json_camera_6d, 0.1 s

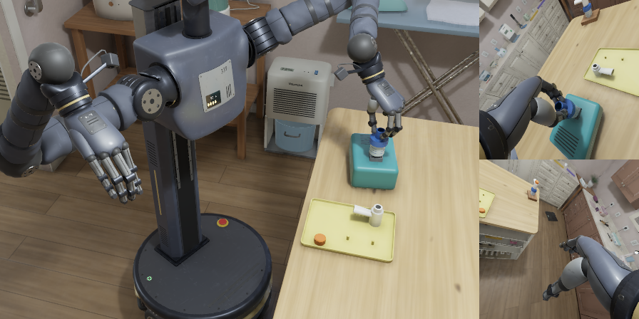R -226 30 953, 1 78 62, 73 42 -53, 96, tips 15 -12 123, 21 106 124, 4 106 125, -13 107 122, -28 104 102. L 366 -73 1372, 0 78 63, -68 -46 57, 15, tips 17 -31 124, 23 -61 124, 6 -63 125, -10 -41 57, -21 -41 52. Base. Camera 966, -1 -78 -62
{"right": {"position": [-0.226, 0.030, 0.953], "rotation": [0.678, -0.463, 0.570, 0.735, 0.419, -0.534], "gripper": 0.096, "thumb": [0.015, -0.012, 0.123], "index": [0.021, 0.106, 0.124], "middle": [0.004, 0.106, 0.125], "ring": [-0.013, 0.107, 0.122], "little": [-0.028, 0.104, 0.102]}, "left": {"position": [0.366, -0.073, 1.372], "rotation": [-0.737, 0.428, -0.524, -0.676, -0.462, 0.574], "gripper": 0.015, "thumb": [0.017, -0.031, 0.124], "index": [0.023, -0.061, 0.124], "middle": [0.006, -0.063, 0.125], "ring": [-0.010, -0.041, 0.057], "little": [-0.021, -0.041, 0.052]}, "base": [0.000, 0.000, 0.000]}

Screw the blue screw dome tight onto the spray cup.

{"right": {"position": [-0.225, 0.031, 0.953], "rotation": [0.678, -0.463, 0.571, 0.735, 0.419, -0.534], "gripper": 0.096, "thumb": [0.015, -0.012, 0.123], "index": [0.021, 0.106, 0.124], "middle": [0.004, 0.106, 0.125], "ring": [-0.013, 0.107, 0.122], "little": [-0.028, 0.104, 0.102]}, "left": {"position": [0.369, -0.073, 1.371], "rotation": [-0.935, 0.223, -0.277, -0.356, -0.584, 0.730], "gripper": 0.000, "thumb": [0.016, -0.042, 0.121], "index": [0.023, -0.059, 0.124], "middle": [0.006, -0.058, 0.123], "ring": [-0.011, -0.042, 0.057], "little": [-0.021, -0.042, 0.051]}, "base": [0.000, 0.000, 0.000]}
